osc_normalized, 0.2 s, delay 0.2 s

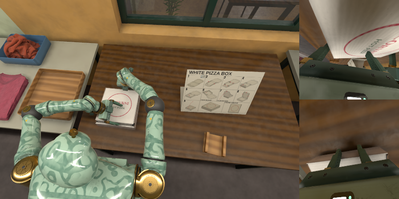R 652 -30 44, 14 10 -99, -4 -99 -10, 49. L 446 -11 82, 5 -62 -79, 100 -3 9, 110. Base. Camera 130 -255 997, 43 6 -90, 8 -100 -3

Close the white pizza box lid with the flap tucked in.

[0.000, 0.000, 0.000, 0.000, 0.000, 0.000, 0.10, -0.030, 0.000, -0.005, -0.005, 0.040, 0.000, -1.00, 0.000, 0.000, 0.000]
